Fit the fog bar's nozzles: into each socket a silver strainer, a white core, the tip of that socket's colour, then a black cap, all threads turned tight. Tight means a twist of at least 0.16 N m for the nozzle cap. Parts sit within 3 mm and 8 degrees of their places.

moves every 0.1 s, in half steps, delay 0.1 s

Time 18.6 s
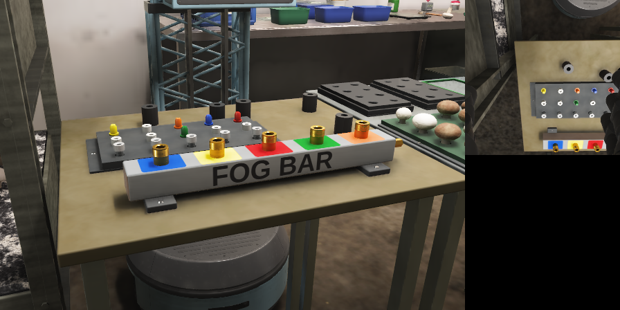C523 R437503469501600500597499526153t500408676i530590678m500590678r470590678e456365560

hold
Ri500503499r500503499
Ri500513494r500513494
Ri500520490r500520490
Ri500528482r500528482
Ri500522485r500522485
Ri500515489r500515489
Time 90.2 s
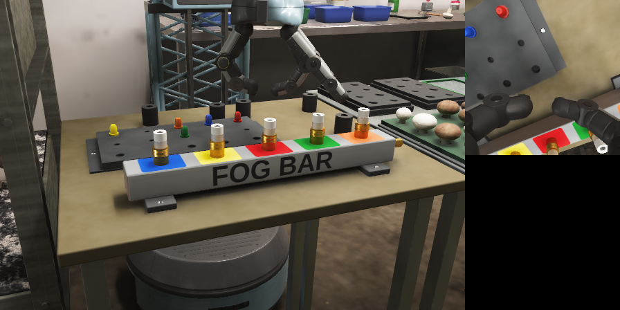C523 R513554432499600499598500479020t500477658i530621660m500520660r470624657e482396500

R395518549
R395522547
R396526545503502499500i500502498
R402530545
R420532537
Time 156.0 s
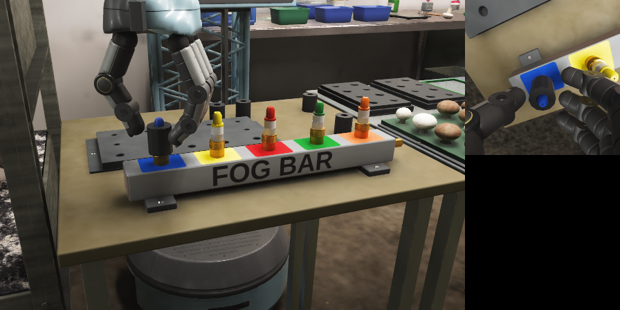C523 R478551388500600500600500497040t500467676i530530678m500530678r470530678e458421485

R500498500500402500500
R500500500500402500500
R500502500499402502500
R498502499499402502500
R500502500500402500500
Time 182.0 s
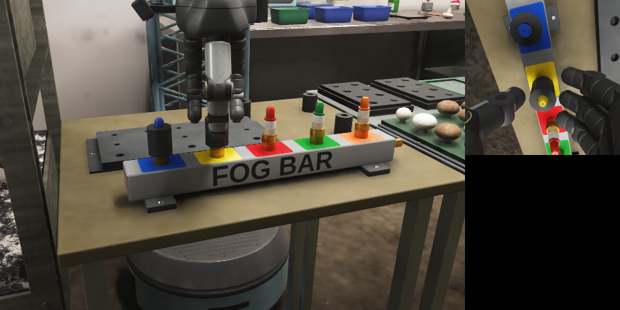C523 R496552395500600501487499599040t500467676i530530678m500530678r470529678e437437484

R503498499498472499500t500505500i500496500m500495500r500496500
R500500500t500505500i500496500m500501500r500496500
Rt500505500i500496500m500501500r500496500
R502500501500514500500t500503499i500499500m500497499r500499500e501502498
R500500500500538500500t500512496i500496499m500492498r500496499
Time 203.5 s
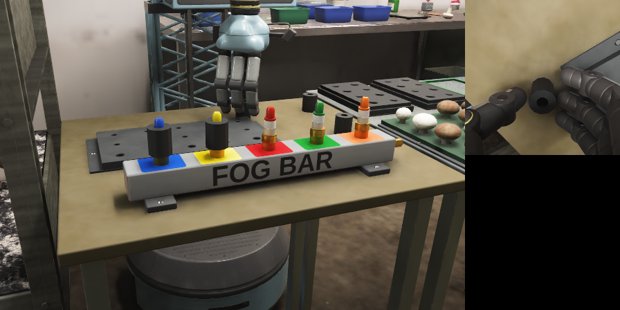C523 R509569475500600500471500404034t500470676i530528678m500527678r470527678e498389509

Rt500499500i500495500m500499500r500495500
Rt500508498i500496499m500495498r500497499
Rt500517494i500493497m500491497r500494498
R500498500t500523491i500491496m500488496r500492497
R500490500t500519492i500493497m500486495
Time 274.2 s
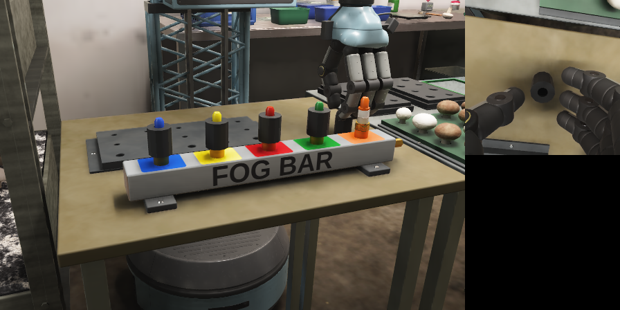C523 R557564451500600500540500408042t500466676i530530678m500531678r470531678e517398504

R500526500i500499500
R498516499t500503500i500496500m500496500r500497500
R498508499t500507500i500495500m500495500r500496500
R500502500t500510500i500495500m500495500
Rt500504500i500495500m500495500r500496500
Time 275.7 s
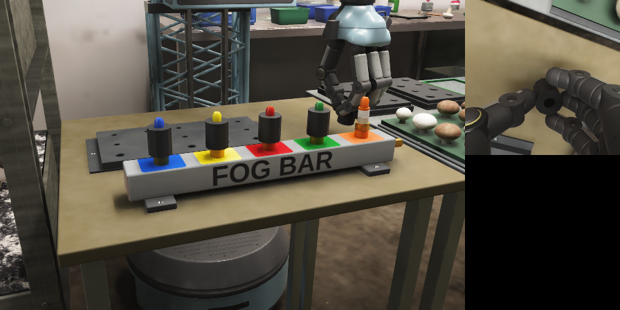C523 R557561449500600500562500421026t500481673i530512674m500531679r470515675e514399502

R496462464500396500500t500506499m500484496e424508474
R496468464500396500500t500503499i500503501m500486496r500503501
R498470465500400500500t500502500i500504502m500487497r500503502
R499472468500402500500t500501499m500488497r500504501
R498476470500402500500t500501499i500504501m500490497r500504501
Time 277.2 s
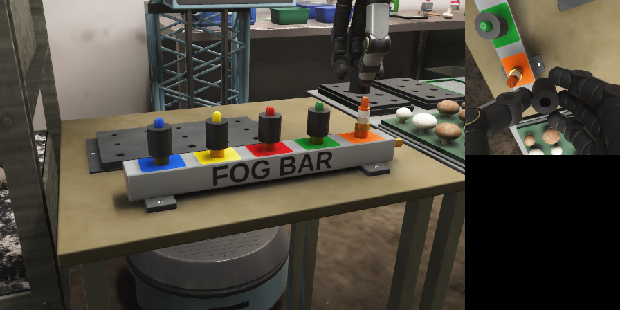C523 R554541425500600500495500600027t500477675i530515676m500527679r470518676e474414486

R494480457499416502500m500490498
R496482458499422502500t500505498i500501500r500501500e479542477
R499488463500438500500t500504499m500491498
R498498471498458499500i500501500r500501500
R499500485498478499500t500504499m500490497
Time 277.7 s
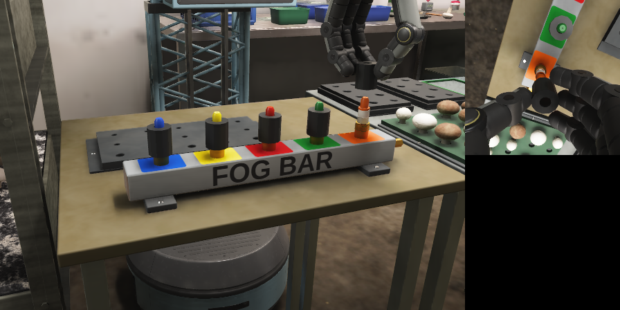C523 R554538415500600501436499577028t500476676i530517677m500527679r470520677e468424481

hold
hold
hold
R500510500501502503500
R500518500504500506500
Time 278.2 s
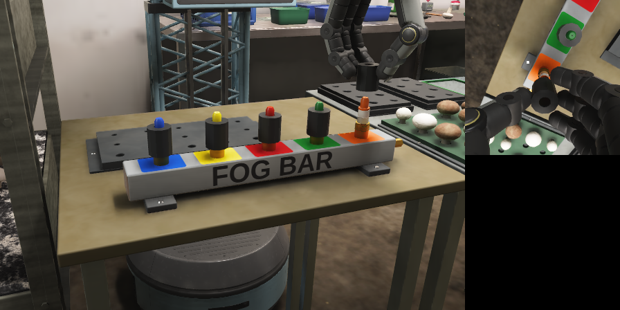C523 R554538414500600500431500573028t500476676i530517677m500527679r470520677e468425481

R500528500505500504500
R500532500503500503500
R498532499
R500528500
R500528500
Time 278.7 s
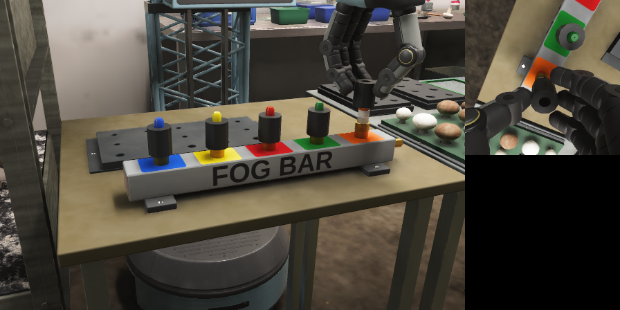C523 R553545414497600503432496573028t500476676i530517677m500527679r470520677e471429478

R500524500
R500520500
R500516500
R500512500
R500508500
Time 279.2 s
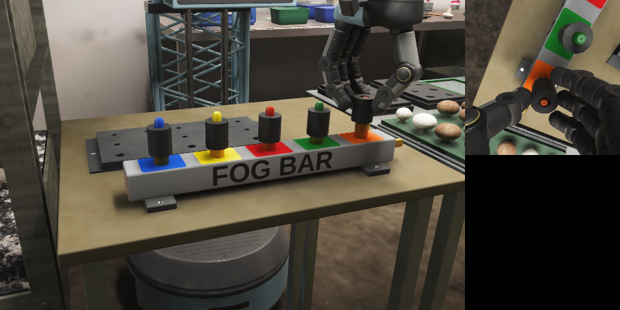C523 R553551414497600503432496573028t500476676i530517677m500527679r470520677e471432477

R500504500
hold
hold
R498500499501524498500
R497500501501552498500e503494503
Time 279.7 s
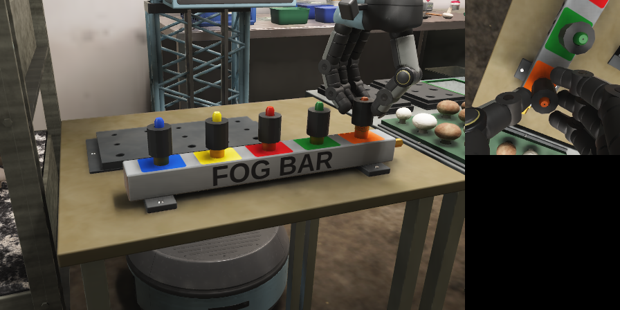C523 R553551414497600503432496573028t500476676i530517677m500527679r470520677e472432476

R497500501501576498500
R499500502500590500500
R499500502500596500500
R499500502501598498500
R497498501501598498500t500507498
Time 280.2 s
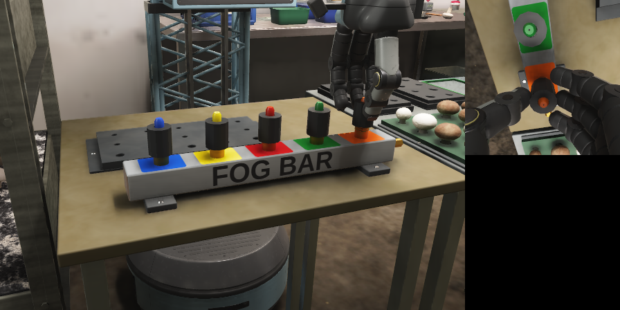C523 R553552414500600503497497600028t500474676i530517677m500525679r470520677e475428479

R499498502501600498500e521472512
R501498503502598501500
R499498502502598501500
R499500502500598500500
R501498503500600500500
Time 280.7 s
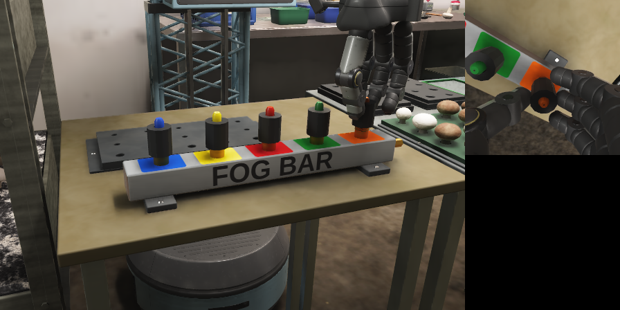C523 R553552414502600503574497567028t500475676i530517677m500526679r470520677e481421482

R501498503500600500500
R502500501500598500500
R502498501500598500500e539478516
R502500501500600500500
R500500500500602500500
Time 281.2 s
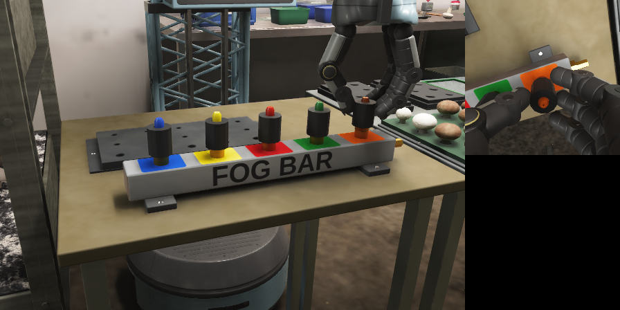C523 R553551414503600500599497486028t500475676i530517677m500525679r470520677e492413486

R500498500500602500500
R500500500502602501500
R500500500502602501500
R501500498502604501500
R501500498500604500500
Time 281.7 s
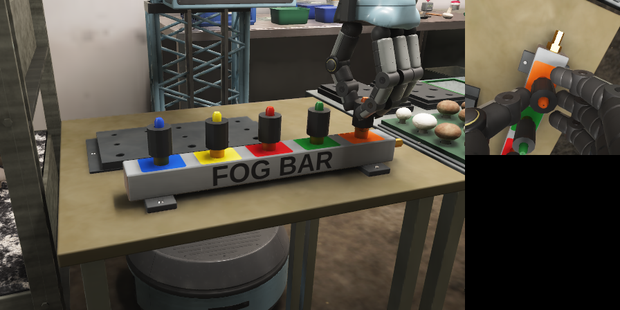C523 R554551414501600499551498414028t500475676i530517677m500525679r470520677e504409491

R501500498500604500500e547494517
R498500499499602502500
R498500499502604501500
R498500499502606501500
R498500499500608500500
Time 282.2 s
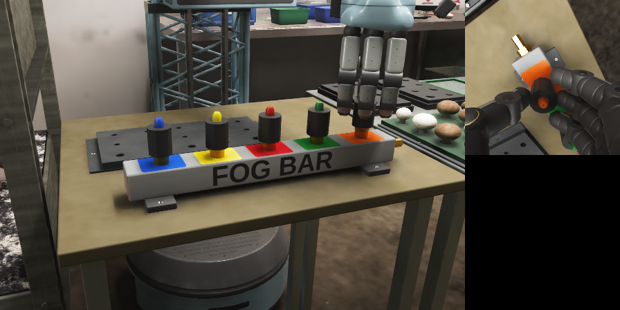C523 R554551414500600499463499407028t500475676i530517677m500525678r470520677e516407496

R498500499499608502500
R498500499500608500500e544506514
R496500499502608501500
R496500500500608500500
R497500501500608500500
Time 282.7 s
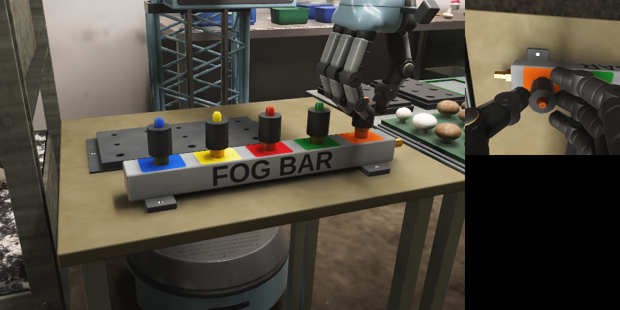C523 R554551413500600500403500476028t500474676i530517677m500525678r470520677e528408499

R497500501500608500500
R497502501500606500500
R497500501499604502500e542512513
R497500501499604502500
R496502500500604500500
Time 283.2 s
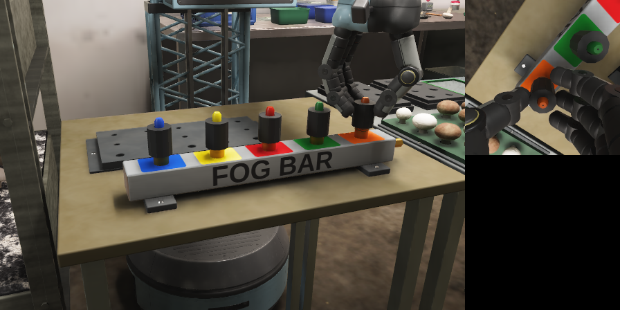C523 R555551413500600500422500563028t500474676i530517677m500525678r470520677e540411504

R497500501500594500500
R497500501500578500500m500493498
R497500501499552502500t500504499m500497499e536516513
Rt500499500m500499500e532514512
R497498501500506500500i500501500m500501500r500501500
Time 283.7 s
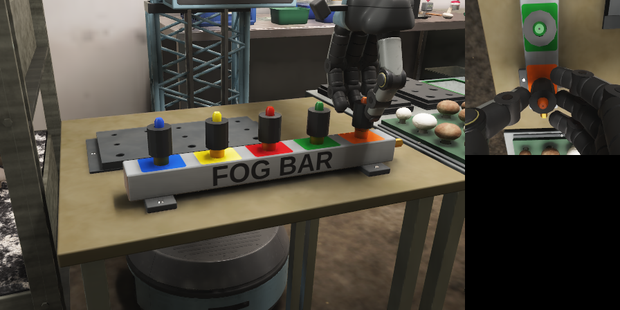C523 R555551413500600500478500598028t500474676i530517677m500525678r470520677e549414507

Rt500499500
Rt500499500i500502500m500501500r500502500
Rt500498500i500503500m500502500r500503500
Rt500495499i500507500m500505499r500506500
Rt500494499i500510501m500505500r500507501
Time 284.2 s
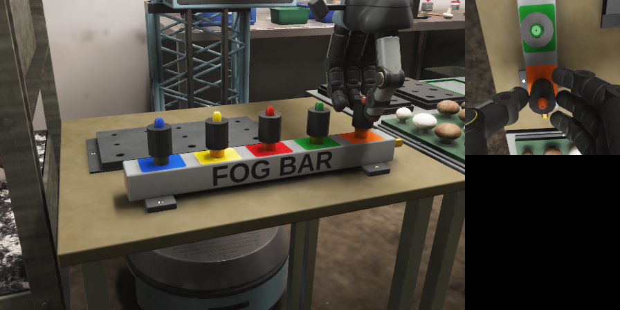C523 R555550413500600500479500598033t500471677i530520677m500527679r470522677e551415508

R500500500t500496499m500503500r500506501
Rt500499500i500506501r500504501
R500500500500484500500
R500498500500458500500m500499500
R500496500500432500500r500501500
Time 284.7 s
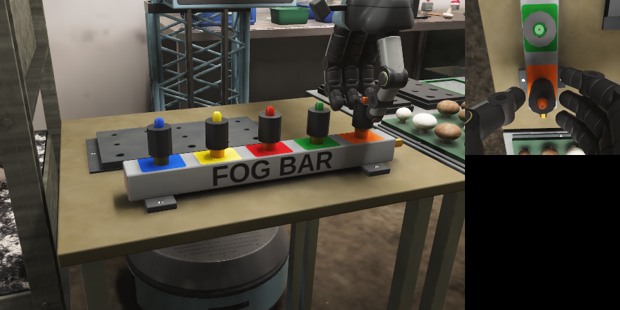C523 R555551413500600500471500596040t500467676i530529678m500531678r470529678e550415508

R498496499500412500500
R500496500500402500500
R500498500500398500500
R500498500501398498500
R500498500501396498500
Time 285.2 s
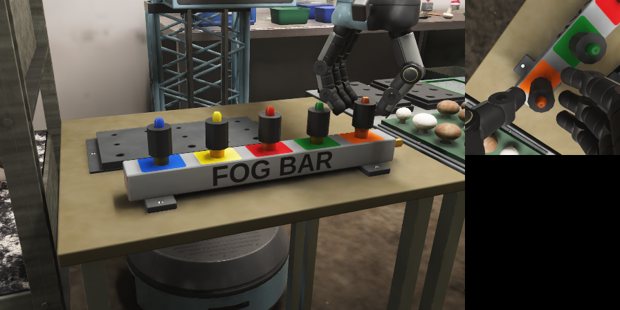C523 R554550413500600500412500547039t500468676i530529678m500530678r470530678e542411505

R500498500500394500500
R501500503500394500500
R502500501500394500500
R498500499501394498500
R498498499501392498500
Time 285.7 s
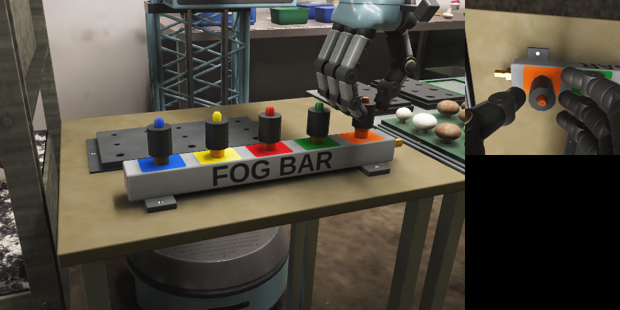C523 R554550413500600500410500457039t500468676i530529678m500530678r470530678e531408501

R499498502500392500500
R500498500500394500500
R500500500500394500500
R498500499502394501500
R499500502500394500500
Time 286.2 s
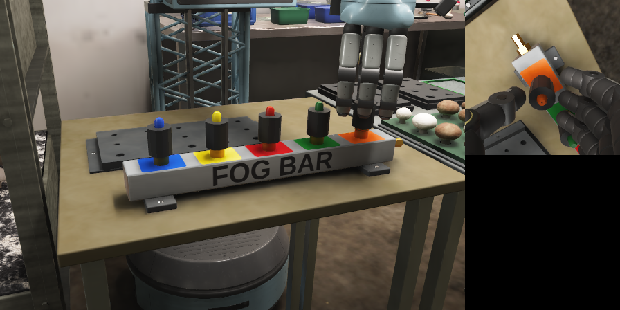C523 R554550413500600500481500402039t500468676i530529678m500530678r470530678e519407496

R502500501501394498500
R500500500501394498500
R498500499500394500500
R500500500500394500500
R500498500500394500500
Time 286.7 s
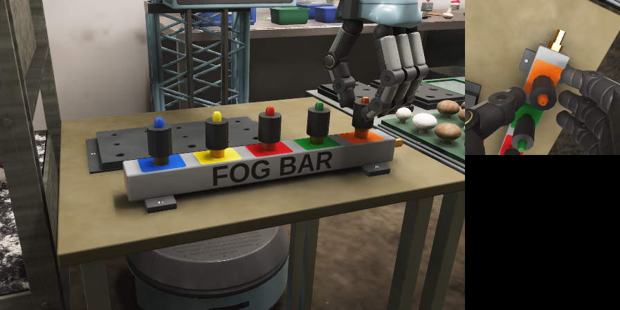C523 R554550414500600500568500426039t500468676i530529678m500530678r470530678e507408492

R498498499500396500500
R497500501500398500500
R499500502500398500500
R502500501500398500500
R500500500500398500500e453522483
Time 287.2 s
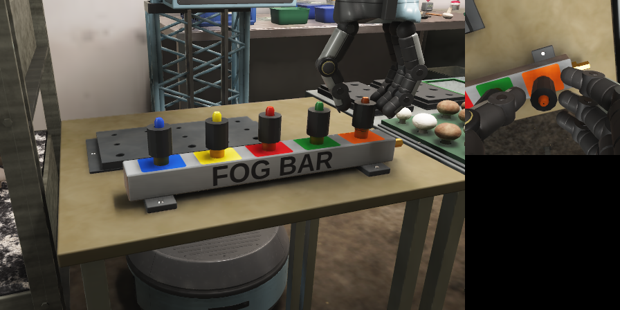C523 R553550414500600500600500508039t500468676i530529678m500530678r470530678e496412488

R500500500500398500500
R498500499500400500500
R500498500498402499500
R500502500498402499500
R500502500499402502500
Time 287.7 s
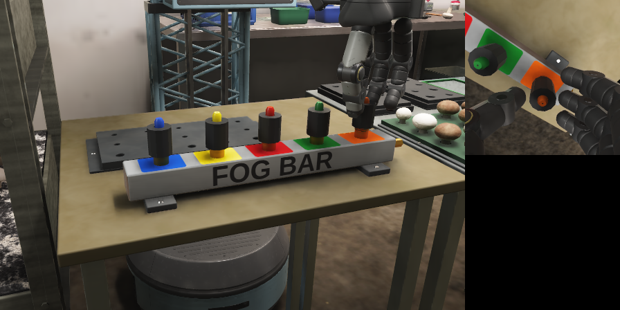C523 R553550414500600500557500582039t500468676i530529678m500530678r470530678e486417484

R498502499499402502500e461530484
R500502500500402500500
R498502499500402500500e449540481
R500502500500410500500t500504500i500497500m500496500r500497500e448548479
R500502500498422499500t500505500i500496500m500495500r500495500
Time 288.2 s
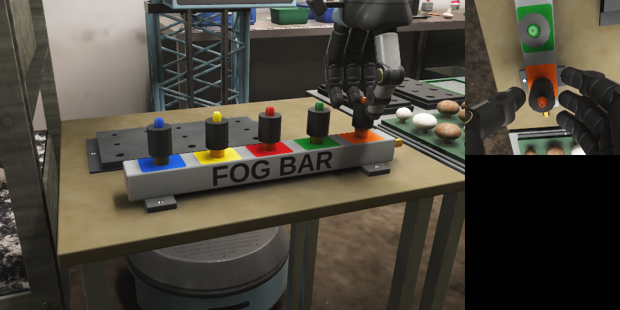C523 R553551414500600500475500597039t500468676i530529678m500530678r470530678e476425480

R500500500498446499500t500505500i500496500m500495500
R500500500500474500500t500505500i500496500m500494500r500495500
Rt500501500i500496500r500495500
R502500501500500500500t500505499i500499500m500498499r500499500
R501500503500514500500t500512496i500496499m500494498r500496499
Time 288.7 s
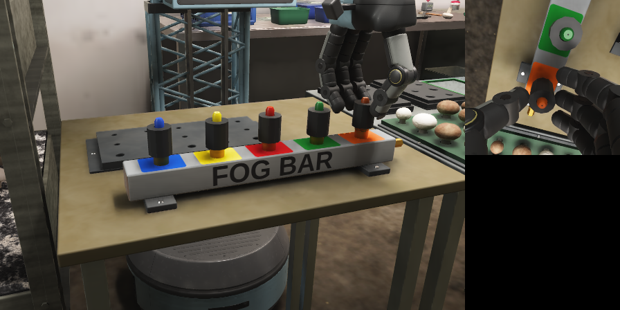C523 R553551414500600501445500584030t500472676i530524678m500525679r470523678e470430478

R501500503500538500500t500520492i500493497m500490496r500493497e508492503
R501502503500564500500t500521492i500492497m500488496r500492497e530470511
R501500503500584500500t500520493i500493498m500486496r500493498e549454518
R500498504500596500500t500518493
R500500504501600498500t500517494
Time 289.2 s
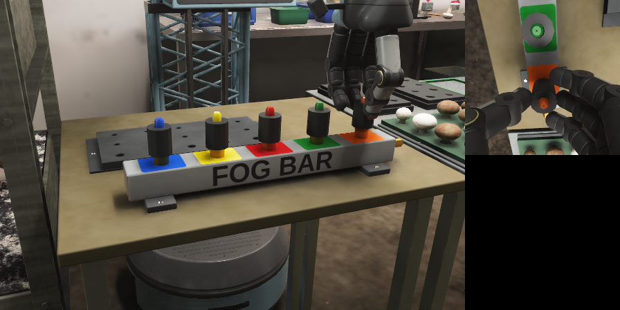C523 R553551413500600500489500599027t500476675i530516675m500526678r470515675e475425480

R500500504501600498500t500514495i500501500m500486496r500501500
R503500503501600498500t500512496i500502501m500488497r500502501
R503500503500600500500t500510497i500503501m500489497r500503501
R504500501500602500500t500509497m500488497r500503501
R504502501500602500500i500502501
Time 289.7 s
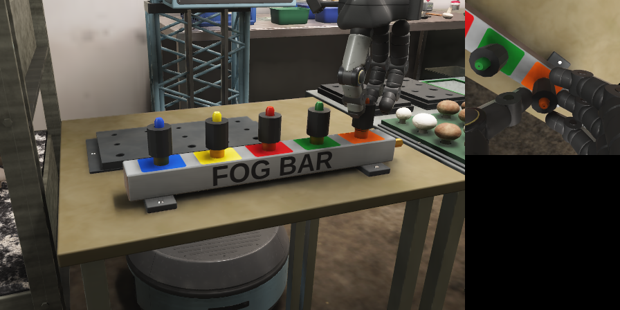C523 R553551414500600500568500573027t500476675i530516676m500526679r470516676e485417484

R504502500500604500500t500508498i500502501
R503502499500604500500
R503502497500606500500t500509497m500489497e539486514
R501502496500604500500t500509497r500501500
R501502496500604500500
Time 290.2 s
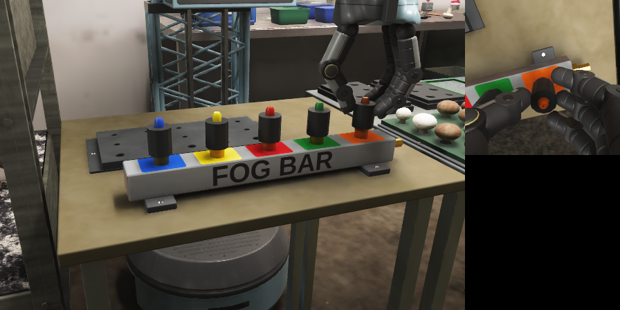C523 R553551414500600500600500492027t500475676i530518677m500526678r470517676e496412488

R501502496500606500500
R500502496500608500500
R498502495500610500500
R498502495500610500500
R497502497500610500500
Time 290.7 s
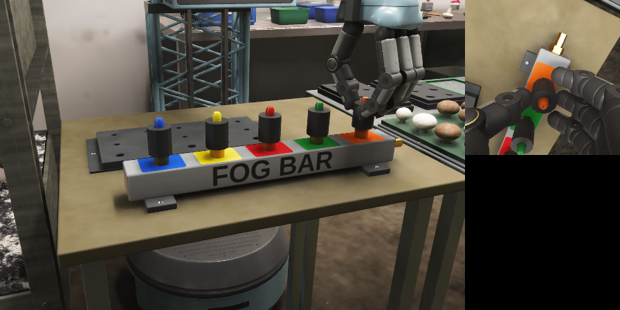C523 R554551414500600501554500416027t500475676i530518677m500526678r470518676e507409492

R495502496500610500500
R495502496499610502500
R494502498499610502500t500510497i500499500m500488497r500499500
R494502498499610502500
R494502500500610500500
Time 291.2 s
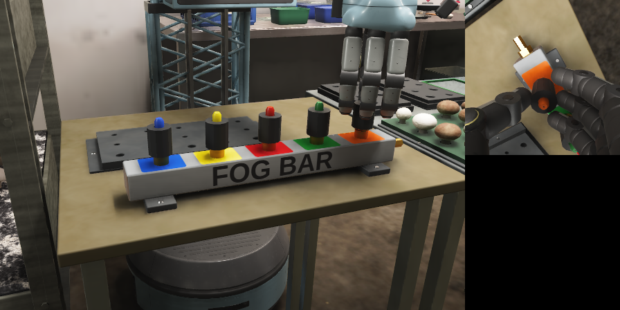C523 R555551414500600500464500407027t500475676i530518677m500526679r470518676e520408496

R494504500500610500500
R494504500502610501500e541506515
R494504500501610503500
R493504502501610503500t500508498i500501500r500501501
R493502502499608502500m500489497
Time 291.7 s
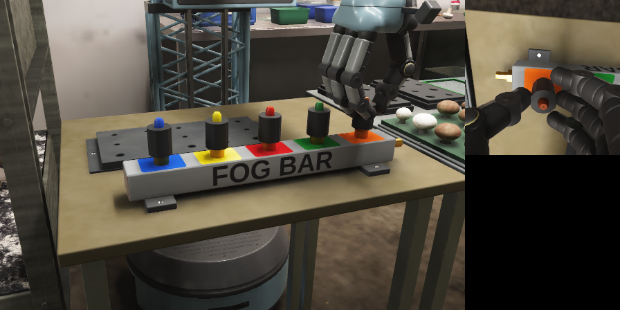C523 R555551413500600500403500474027t500475676i530518677m500526679r470517676e531409500

R495504502500606500500
R494504504500604500500m500490497
R496504505501604503500t500508497i500501500
R497504503501606503500t500508498
R497504503501606503500e540518513
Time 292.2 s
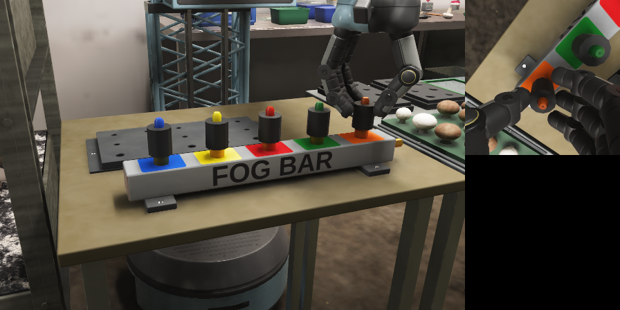C523 R555551413500600500420500560028t500474676i530519677m500525678r470518677e542412505

R497504503500600500500t500509497
R499504502500586500500
R499502502500564500500t500506499m500494499
R499502502501534503500t500501500m500499500
Rt500499500m500499500r500501500
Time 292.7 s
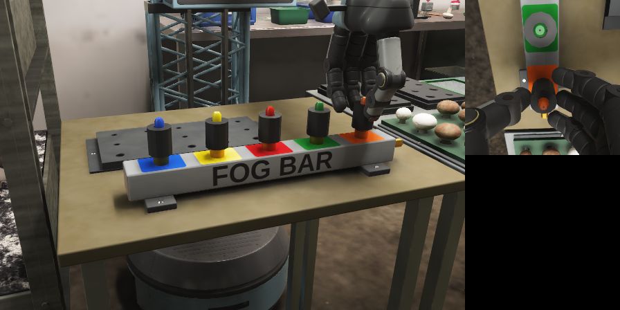C523 R555551413501600500479500598028t500475676i530519677m500526679r470518677e551415508

R499502502500502500500t500499500i500501500m500501500
Rt500499500i500502500r500502500
Rt500499500m500501500r500502500
Rt500496500i500505500m500504500r500505500
Rt500493500i500508501m500505500r500509501
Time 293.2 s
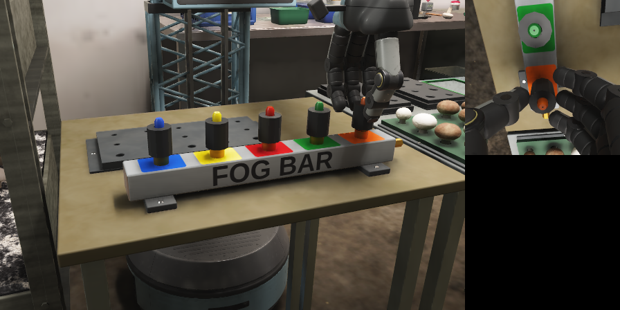C523 R555551413500600500481500598032t500472676i530521677m500527679r470520677e551415508

Rm500504499
R500498500t500497499i500506501m500501499
R500498500500498500500r500503500
R500498500500478500500t500501500m500499500r500502500
R500500500500452500500t500501500
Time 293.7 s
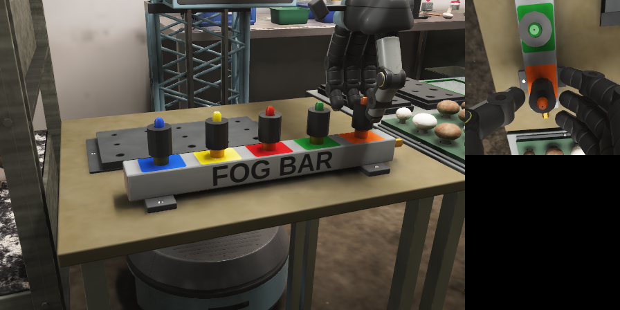C523 R555551413500600500480500598041t500467676i530529678m500531678r470529678e552415508

R500498500500426500500
R500498500500410500500
R502496501501400498500
R500498500501398498500
R500500500500396500500
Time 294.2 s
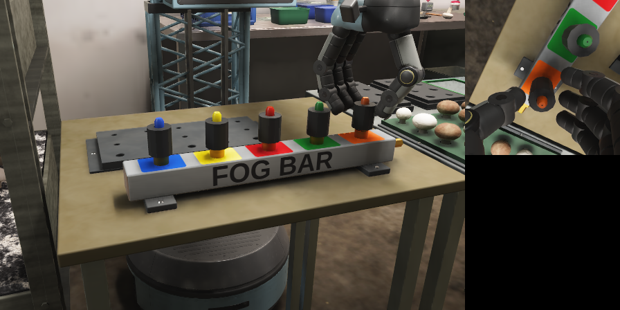C523 R555550413500600500420500560040t500467676i530529678m500530678r470530678e544412505

R500500500500396500500
R501498503500394500500
R497498501501394498500
R498500499501396498500
R501500498501396498500
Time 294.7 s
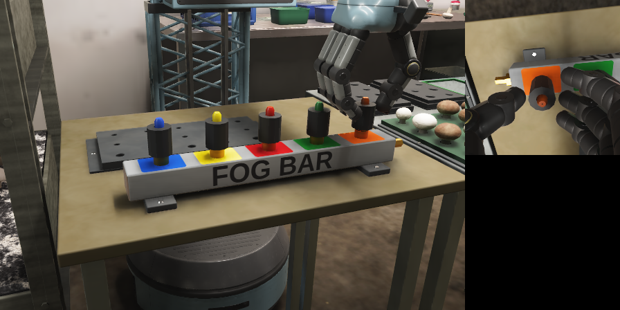C523 R554551414500600500404500473040t500467676i530529678m500530678r470530678e533409501

R500498500500396500500
R499498502500396500500
R499498502500396500500
R500500500501396498500
R500500500501394498500
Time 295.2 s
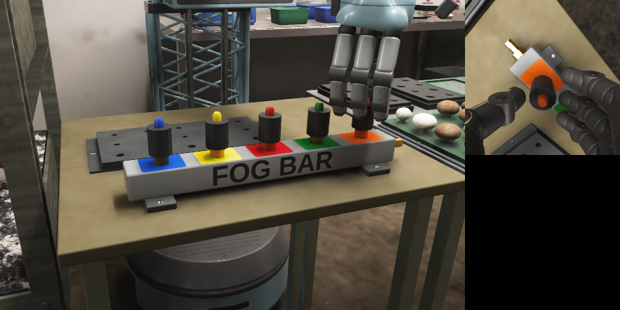C523 R554551414500600500462500407040t500467676i530529678m500530678r470530678e522407497

R500500500500394500500
R500500500500396500500
R500500500500396500500
R498500499500396500500
R498498499500396500500
